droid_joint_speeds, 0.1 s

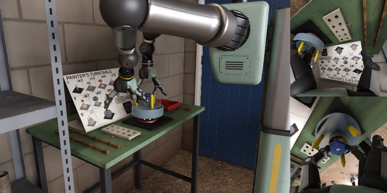R joints 112 20 -117 109 -66 14 -38, 478 -77 154, 0 0 -100, -81 -58 0, 34, tips 0 -29 144, 23 89 140, 0 22 146, -23 89 140. L joints 108 64 -117 133 -47 -11 22, 482 171 168, 37 -39 -85, 67 74 -5, 124, tips 0 72 145, 23 -102 129, 0 -70 146, -23 -102 129. Torso joints 759. Base. Camera -15 979 425, 42 -87 -24, -90 -43 -1

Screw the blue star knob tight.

[-0.03, -0.01, 0.04, 0.00, -0.06, -0.03, 2.13, 0.85, 0.000, 0.000, 0.000, 0.000, -0.018, 0.009, 0.000, 0.000, 0.000, 0.000, -0.015, 0.010, 0.00, 0.00, 0.00, 0.00, 0.00, -0.01, 0.00, 0.01, 0.000, 0.000, 0.000, 0.000, 0.000, 0.000, 0.000, 0.000, 0.000, 0.000, 0.000, 0.000, 0.002, 0.000, 0.000, 0.00]
